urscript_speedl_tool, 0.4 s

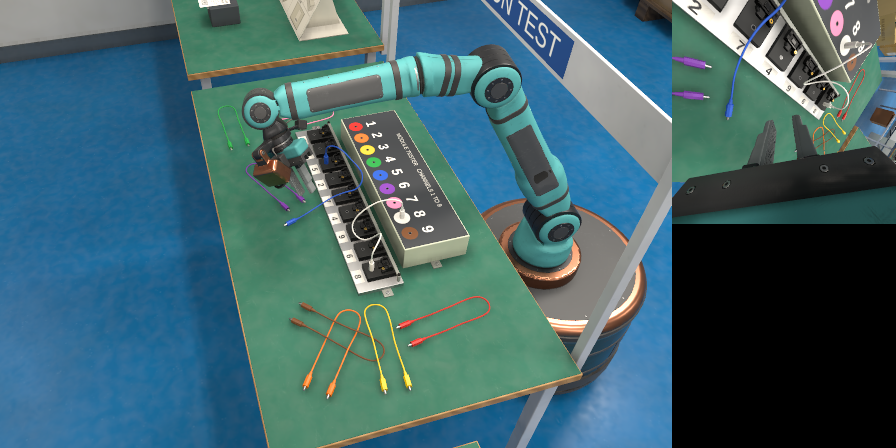R -77 1021 1098, 44 84 -31, 80 -52 -28, 24. Base. Camera 1962, 0 72 69, 100 0 0

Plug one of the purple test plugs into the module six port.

speedl(in_tool([0.099, -0.078, -0.013, 0.05, -0.10, -1.04]), a=5)
rq_move(199)
set_base([0.000, 0.000, 0.000])
